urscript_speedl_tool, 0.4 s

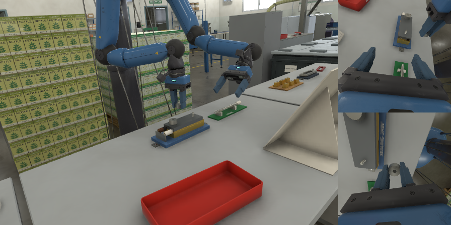R 16 307 893, 0 100 0, -84 0 55, 29. L 213 266 897, -62 59 -52, -65 0 76, 94. Base. Camera 390, -3 35 94, 100 8 0

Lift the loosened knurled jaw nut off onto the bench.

speedl(in_tool([-0.001, 0.009, 0.128, 0.00, 0.02, 1.61]), a=5) # right
rq_move(200) # right
speedl(in_tool([0.000, 0.000, 0.000, 0.00, 0.00, 0.00]), a=5) # left
rq_move(0) # left
set_base([0.000, 0.000, 0.000])
